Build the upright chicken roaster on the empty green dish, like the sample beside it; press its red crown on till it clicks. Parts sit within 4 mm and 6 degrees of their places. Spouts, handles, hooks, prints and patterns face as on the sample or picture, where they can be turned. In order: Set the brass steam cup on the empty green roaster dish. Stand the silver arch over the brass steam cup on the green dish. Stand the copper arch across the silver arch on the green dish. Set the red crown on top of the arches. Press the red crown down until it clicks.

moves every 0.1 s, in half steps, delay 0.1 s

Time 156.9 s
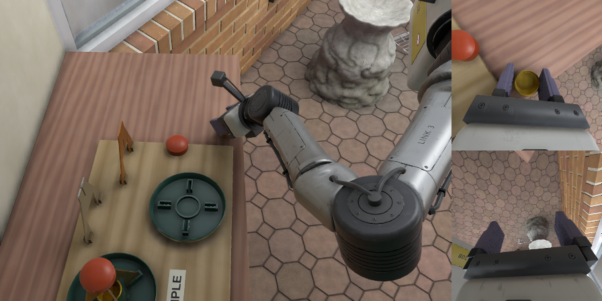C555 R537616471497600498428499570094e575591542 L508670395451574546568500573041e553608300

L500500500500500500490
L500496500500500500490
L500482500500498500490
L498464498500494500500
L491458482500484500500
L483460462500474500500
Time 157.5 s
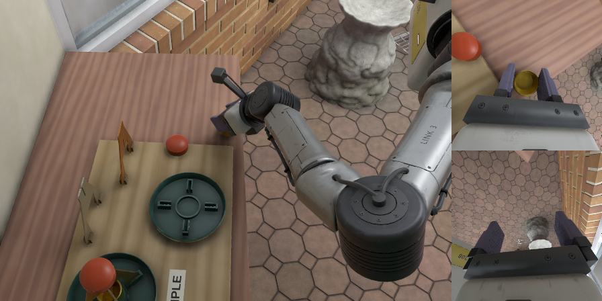C555 R537616471497600498428499570094e575591542 L508667394450574545567500574042e554607299

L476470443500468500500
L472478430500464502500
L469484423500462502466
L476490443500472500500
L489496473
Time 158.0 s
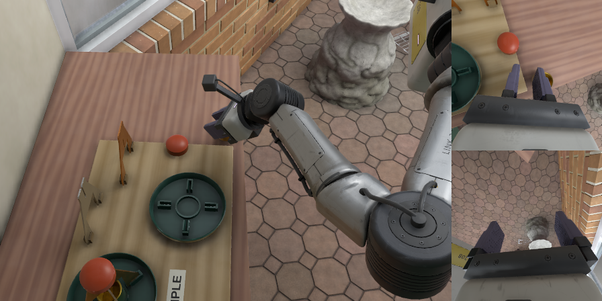C555 R537616471497600498428499570094e575591542 L502659379439574529543500590022e563607293

hold
hold
L508498510500508500540
L519498520500516500540
L525496527500524500540
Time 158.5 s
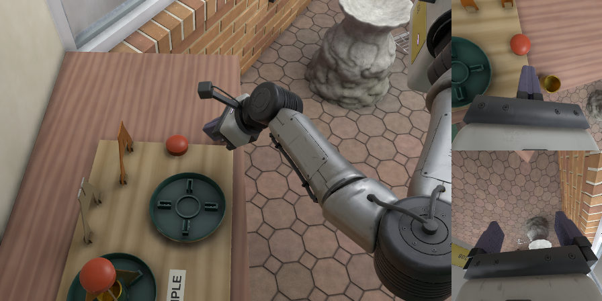C555 R537616471497600498428499570094e575591542 L501658377438574527540500592000e565607292

L530496534500528500540
L532494534500530500540
L530494534500530500540
L527494529502526500540
L522496524502520500540
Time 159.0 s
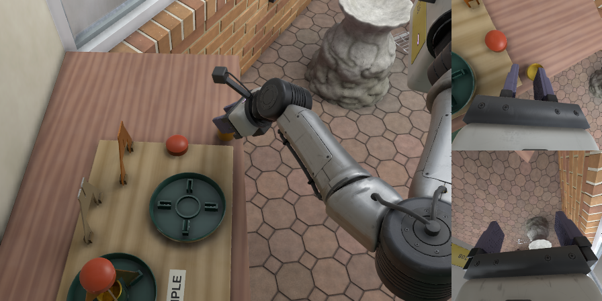C555 R537616471497600498428499570094e575591542 L509657385446574541561500579035e565607292

L514498515500512500533
L507500507
L502500502
hold
hold
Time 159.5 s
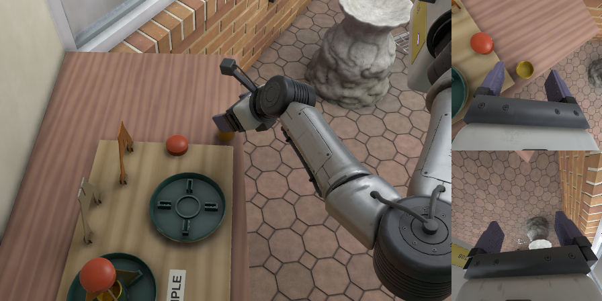C555 R537616471497600498428499570094e575591542 L512657388451574546568500573077e564607292

L495516505500498500491
L490534510
L485548516
L483554517
L485546516e467506522
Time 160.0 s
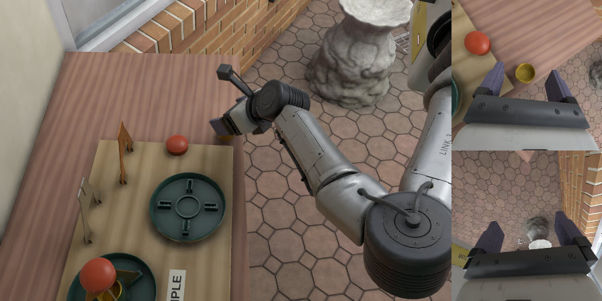C555 R537616471497600498428499570094e575591542 L510663390450574546568500574072e560608295

L490534510e477502516
L495516505
L498506500
hold
L500500500500500498460
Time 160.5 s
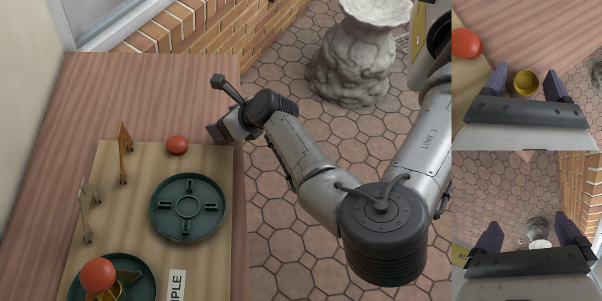C555 R537616471497600498428499570094e575592542 L508670393450574546568500574068e555609298

L500500500500500498460
L500498500500500500460
hold
L500500500500500500460
L500500500500500500460
